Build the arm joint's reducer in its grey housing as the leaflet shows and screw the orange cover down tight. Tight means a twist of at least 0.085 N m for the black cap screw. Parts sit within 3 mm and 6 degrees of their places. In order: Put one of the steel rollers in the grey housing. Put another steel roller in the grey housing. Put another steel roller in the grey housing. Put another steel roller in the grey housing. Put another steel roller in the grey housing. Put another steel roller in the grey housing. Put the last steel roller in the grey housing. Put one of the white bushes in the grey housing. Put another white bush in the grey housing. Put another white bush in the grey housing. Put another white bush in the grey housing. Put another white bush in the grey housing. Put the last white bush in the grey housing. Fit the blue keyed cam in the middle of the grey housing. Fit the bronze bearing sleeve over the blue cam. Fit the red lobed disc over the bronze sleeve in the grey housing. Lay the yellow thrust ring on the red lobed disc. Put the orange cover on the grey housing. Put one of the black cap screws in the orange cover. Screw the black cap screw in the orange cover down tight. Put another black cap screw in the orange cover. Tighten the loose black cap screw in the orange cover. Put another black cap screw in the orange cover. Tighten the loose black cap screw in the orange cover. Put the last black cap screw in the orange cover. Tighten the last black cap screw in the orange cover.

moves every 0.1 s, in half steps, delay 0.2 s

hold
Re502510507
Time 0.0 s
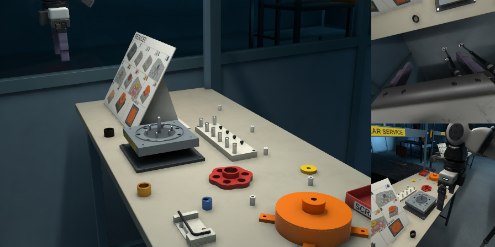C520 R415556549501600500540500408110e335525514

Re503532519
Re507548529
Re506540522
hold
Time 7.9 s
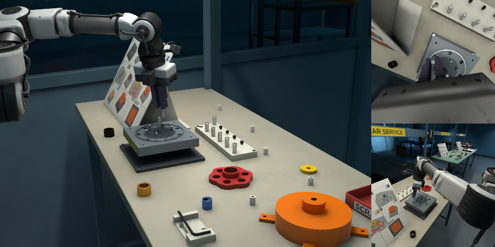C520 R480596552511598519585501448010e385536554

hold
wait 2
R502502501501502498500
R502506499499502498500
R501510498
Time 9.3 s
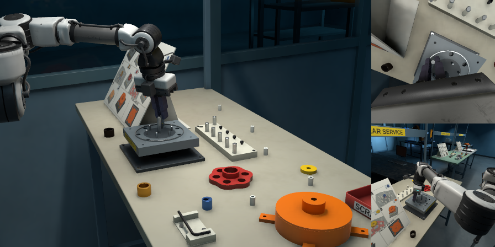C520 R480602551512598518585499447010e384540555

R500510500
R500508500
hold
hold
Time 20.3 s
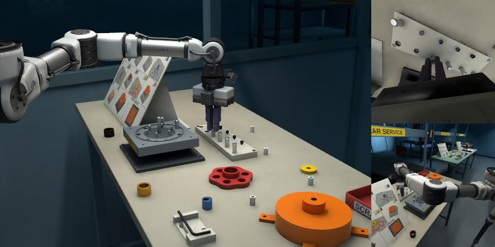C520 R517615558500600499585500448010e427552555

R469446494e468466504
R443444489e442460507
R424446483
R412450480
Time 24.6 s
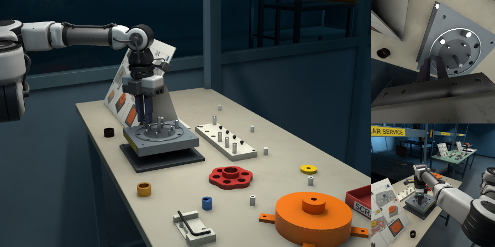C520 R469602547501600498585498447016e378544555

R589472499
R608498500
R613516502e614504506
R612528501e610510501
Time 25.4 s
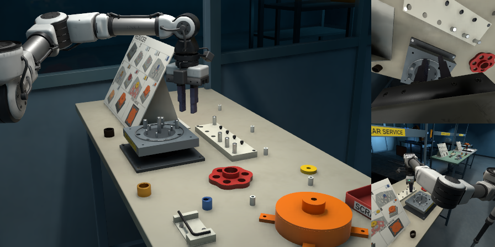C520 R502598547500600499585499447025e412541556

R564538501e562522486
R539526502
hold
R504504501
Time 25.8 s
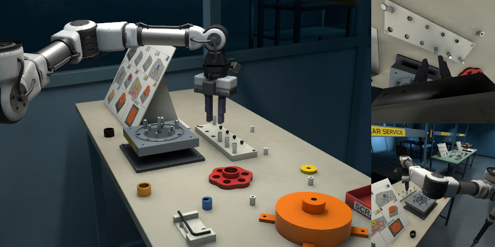C520 R519606547500600499585500447025e429546553

R500500500
hold
R500502500
R500516500
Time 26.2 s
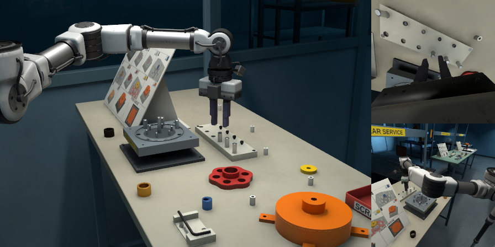C520 R521607547500600499585500447025e431547553

R500532500502500499500
R500538500
R500534500
R500522500
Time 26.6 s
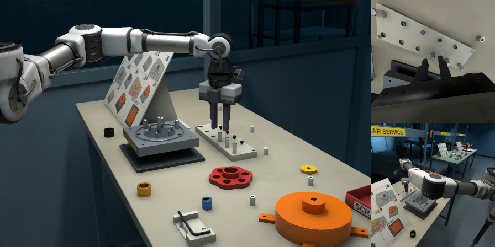C520 R521611547501600500585500447025e431548553

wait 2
R500498500500500500481
hold
R500500500
hold
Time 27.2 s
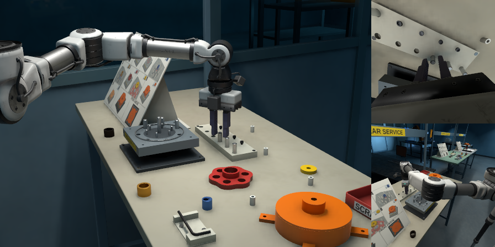C520 R521615547501600501585500447025e431551553

hold
hold
R500498500
R500486500
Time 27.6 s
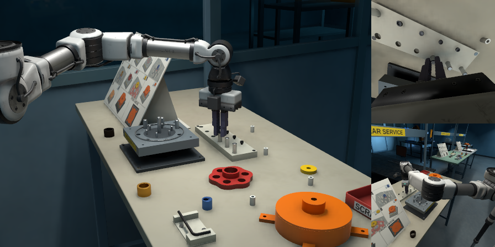C520 R521615547501600501585500447011e431551553

R499470498
R486454492e485468500
R469444485
R447440475
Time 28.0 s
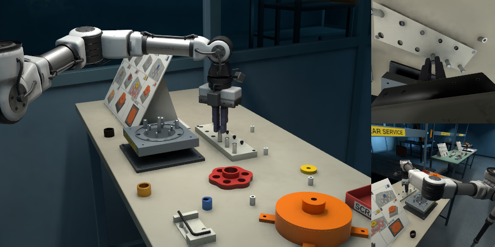C520 R521611547501600501585500447010e431550553

R431444465
R425456463e433468509
R429468464e438472506
R432482467e443482505
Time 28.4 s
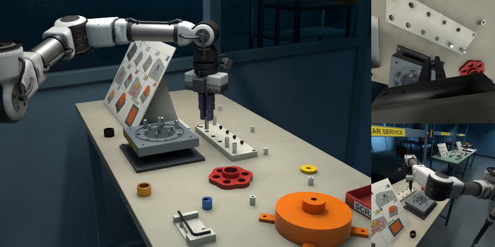C520 R510600541501600501585500447010e422543555

R434496468e447492504
R445508473e453498504
R462514479
R482512491
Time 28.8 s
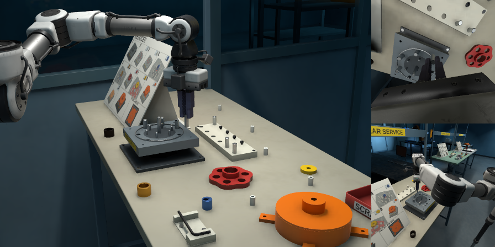C520 R496597534501600501585500447010e410538556

hold
hold
hold
hold
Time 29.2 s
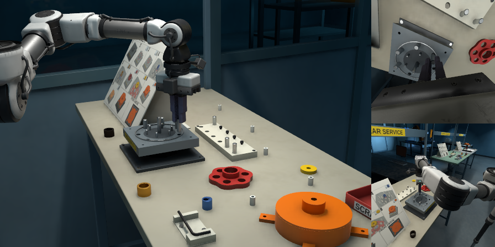C520 R493599533501600501585500447010e406539556

R501502498499500498500
R501506498
R500510500499500498500
R500510500
R500508500
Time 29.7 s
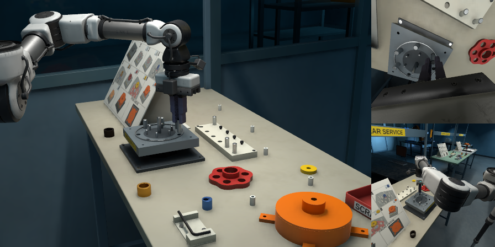C520 R493600532502600500585498447010e405540557

R500508500
R500508500
R500510500
R500510500
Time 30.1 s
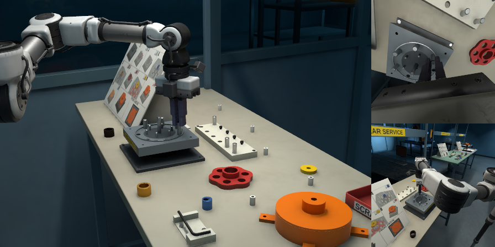C520 R493602532502600500585498447010e405541557

R500510500
R500508500
R500508500
hold
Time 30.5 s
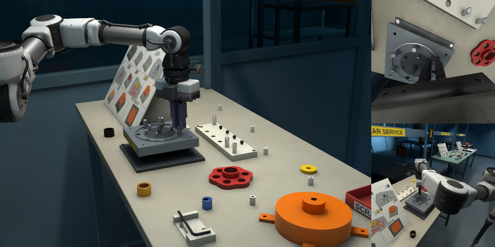C520 R493604532502600500585498447010e405542557

hold
R500502500500500500510
R500502500500500500506
hold
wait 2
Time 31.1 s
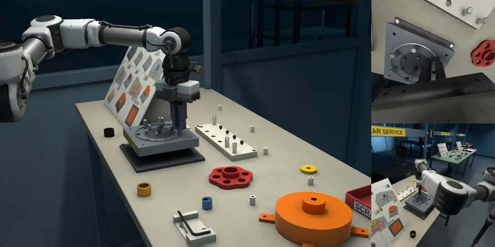C520 R493604532502600500585498447010e405542557

hold
R500496500500500500509
R502482501
R508468502
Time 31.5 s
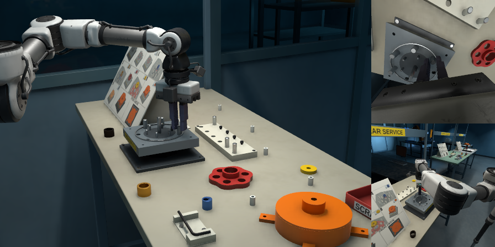C520 R493604532502600500585498447016e405543557

R528466504e524482494
R554478506e552486491
R585498509499500502500e582498489
R601518511e599512486
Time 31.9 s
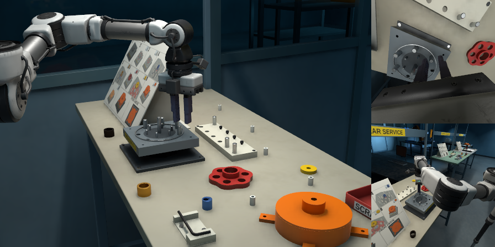C520 R497599533502600500585498447025e407540557

R605534512501500502500
R596540512
R576536508
R554530506500500500500
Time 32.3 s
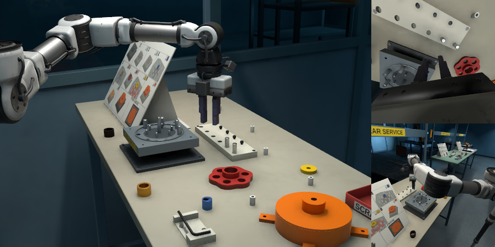C520 R516603535500600499585500447025e425542554

R528518504
hold
R502500501
hold
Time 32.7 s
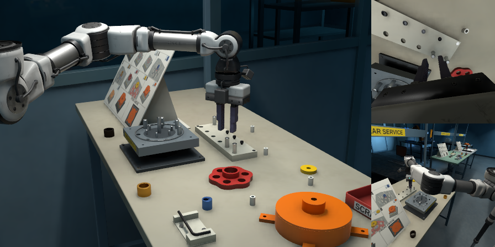C520 R526608536500600499585500447025e437547551

hold
R500516500
R500532500e502506501
R500540500e502508501
R500532500e499512502
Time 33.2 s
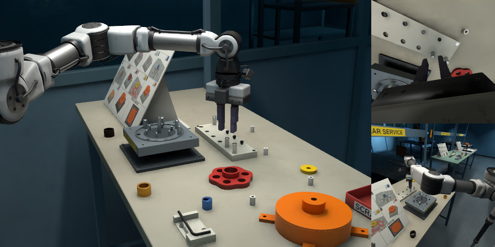C520 R526608536500600500585500447025e437547551

R500518500
R500508500
R500500500502500499500
R500500500502500499481
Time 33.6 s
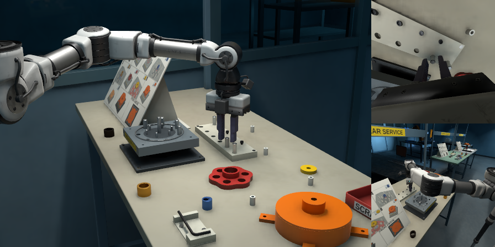C520 R526615536500600499585500447025e437550551

hold
hold
hold
hold
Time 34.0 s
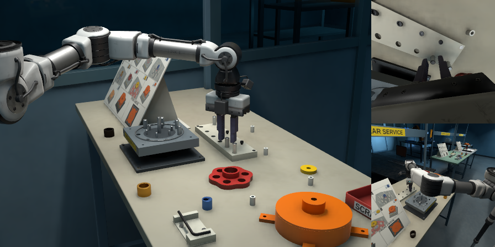C520 R526615536501600501585500447025e437550551

hold
R500498500
R500486500
R496470499
R484452500
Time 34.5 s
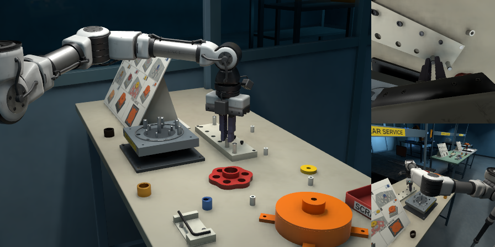C520 R526615536501600501585500447010e437550551

R465442499
R438440500e442462513
R418442498e423460516
R407444498e413462516
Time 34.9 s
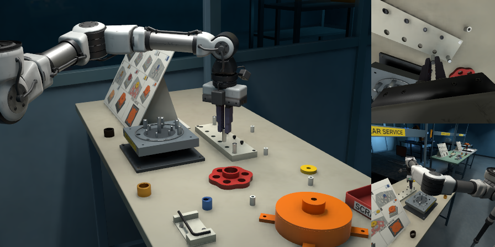C520 R523607536501600501585500447010e433546552

R405446497e412466511
R405448497e411470507
R403452498e406476503
R399458497e405480499
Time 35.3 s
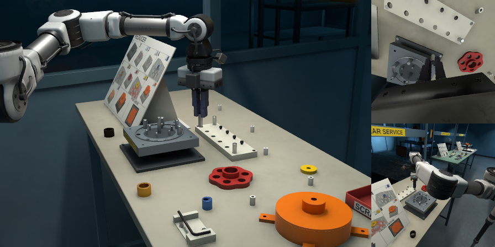C520 R505595536501600501585499447010e417538555

R397468497e400486495
R397488497e398496493
R401512498e401510492
R413538499e411522492
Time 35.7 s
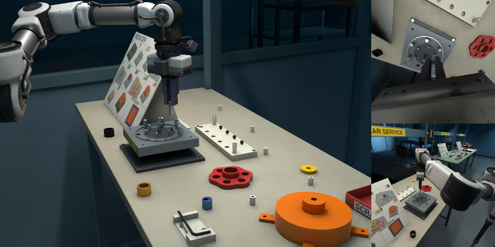C520 R485587535501600501585499447010e397534555

R430554499e429528493
R457558499
R480548499
R492528498
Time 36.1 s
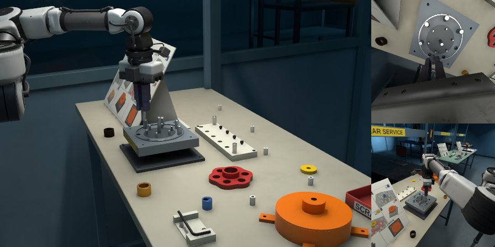C520 R468593535501600501585500447010e379537553

R498510499
hold
hold
R500502500498502499500
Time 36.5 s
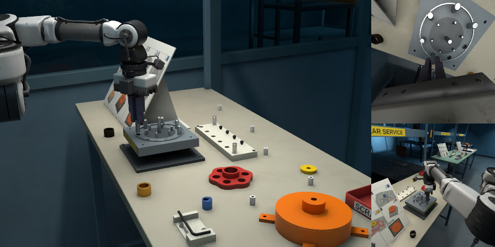C520 R465599534501600501585500447010e376541553

R499504502497502497500
R499508504497500495500
R499508502
R500508500
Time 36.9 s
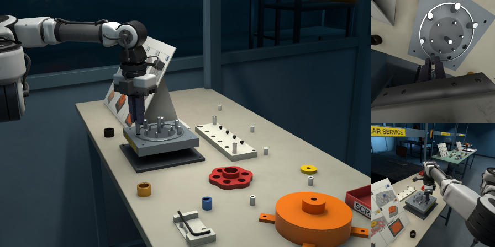C520 R465600535502600499584498446010e376541553

R500508500
R500508500
R500508500
R500508500
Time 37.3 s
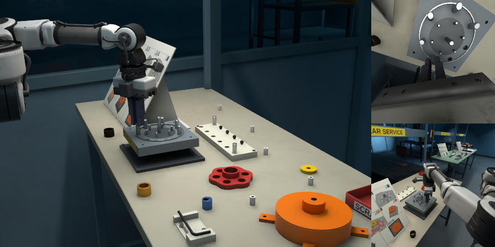C520 R465602535503600499584497447010e375543554

R500510500
R500510500
R500510500
hold
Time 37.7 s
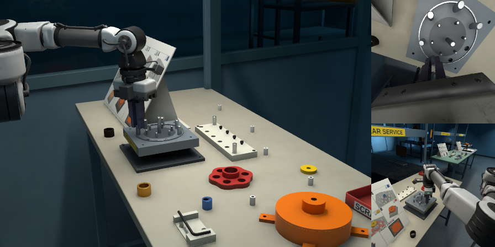C520 R465603535503600499584497447010e375544554

R500504500
hold
hold
R500500500
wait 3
R500500500500500500510
R500500500500500500506
hold
hold
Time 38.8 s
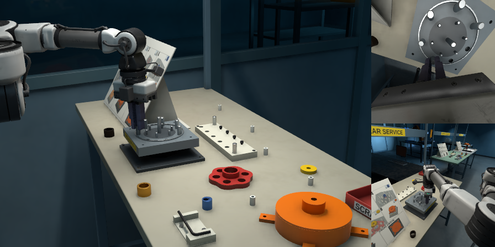C520 R465604535503600499584497447010e375545554

hold
hold
R500496500500500500509
R500482500
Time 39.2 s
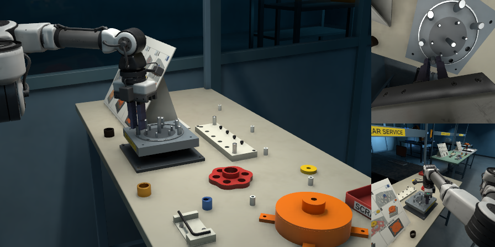C520 R465604535503600499584497447016e375545554

R504466499
R513452497
R530452496
R558464493
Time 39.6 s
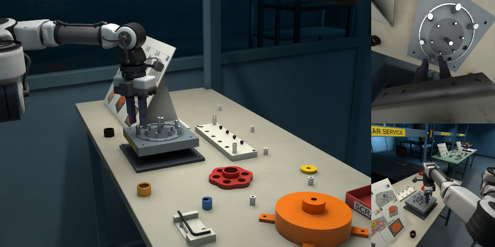C520 R465600535503600499584497447025e375543554

R580482489499500502500e590476512
R597494485
R602504484501500502500
R604514485
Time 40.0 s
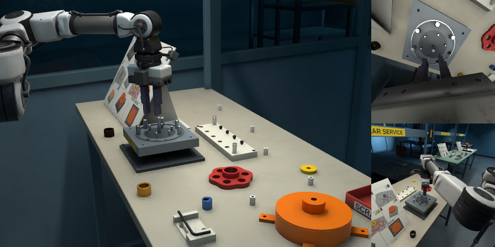C520 R478593533502600499584498447025e386539555

R601522486e607506496
R601528486e602508491
R599532486502500501500
R599534486
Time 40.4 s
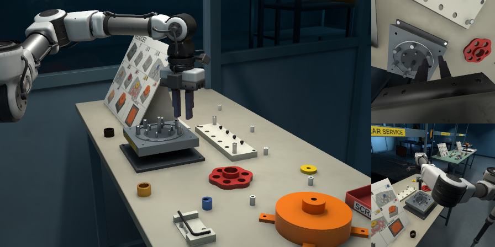C520 R499596530501600499585499447025e409539556

R597534485
R593532486
R582530489e576516473
R562528492500500500500
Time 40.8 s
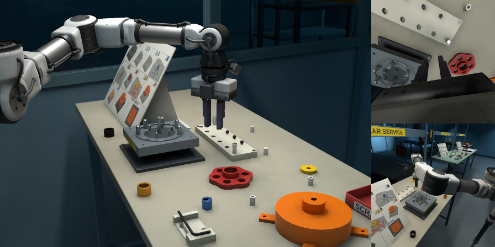C520 R518603527500600500585500447025e429542552

R540522496
R519512499
hold
R500500500
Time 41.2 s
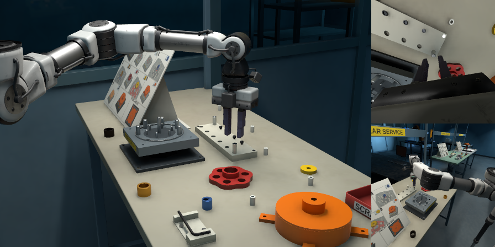C520 R530608525499600499585500447025e442546548

hold
hold
R498512501
R498528501501500498500
R499538502
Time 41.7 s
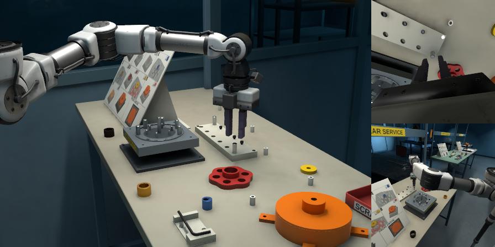C520 R530608525500600500585500447025e443546548

R500536500
R500524500
hold
hold
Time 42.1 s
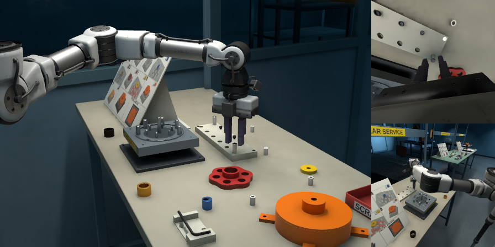C520 R530615526500600500585500447025e442550548

R500498500500500500481
hold
hold
hold
hold
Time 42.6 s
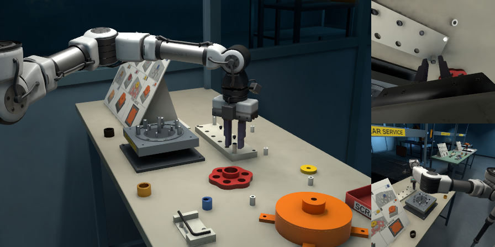C520 R530615526500600500585500447023e442550548

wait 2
R500490500
R500476500
R488458499e489472501
R471446498e473466507
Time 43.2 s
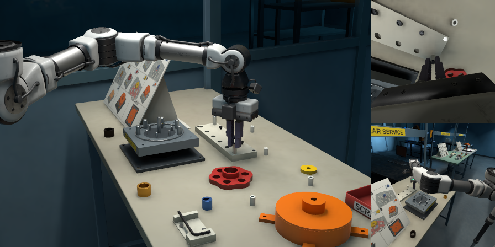C520 R530615526500600500585500447010e442550548

R445442497e450462515
R424446498e432464521
R409454498e417466523
R404462495
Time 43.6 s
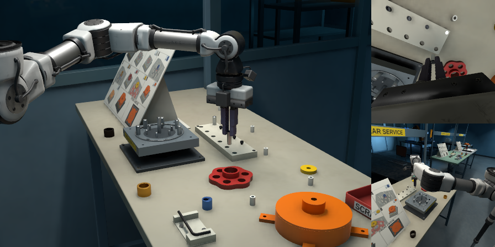C520 R524605525501600500584499446010e437544550

R400476495
R398490495
R400498495e408490512
R408502496
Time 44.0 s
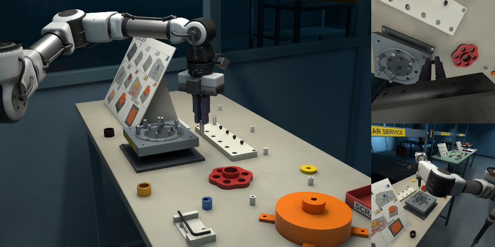C520 R505597524501600500584499446010e420539554

R429508495
R453514498
R476514498
hold
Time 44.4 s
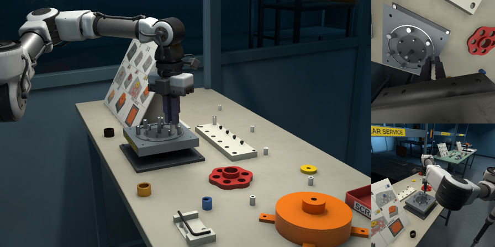C520 R487597523501600500584499447010e403538556

hold
hold
hold
R500504500502500501500
R500508500
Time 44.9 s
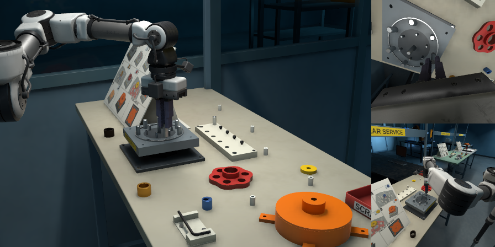C520 R484599523500600500584500447010e400539556

R500510500
R502508501
R502508501
R500508500
